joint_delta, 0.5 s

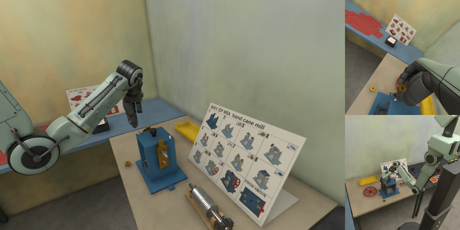R joints -11 5 115 33 -99 -51, 475 197 240, 0 0 -100, 28 96 0, 20, tips 18 37 148, 31 74 149, 9 77 150, -13 52 67. Torso joints 821. Base. Camera 261 -510 553, 47 79 -38, 83 -54 -10

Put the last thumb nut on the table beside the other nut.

R332418443352755721484t502516496i499496499m499489496r500500500 B500500500
